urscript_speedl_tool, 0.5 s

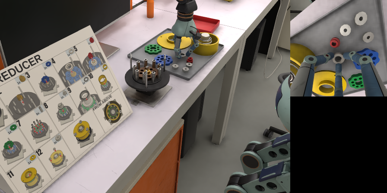R 148 632 1095, 0 100 0, -100 0 4, 28, tips 0 -22 146, 19 11 146, -19 11 146. Base. Camera 657, 0 61 79, 100 0 0

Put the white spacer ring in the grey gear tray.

speedl(in_tool([0.000, 0.000, 0.012, 0.00, 0.00, 0.00]), a=5)
rq_move(231)
set_thumb([0.000, -0.005, 0.001])
set_index([0.007, 0.003, 0.003])
set_middle([-0.007, 0.003, 0.003])
set_base([0.000, 0.000, 0.000])
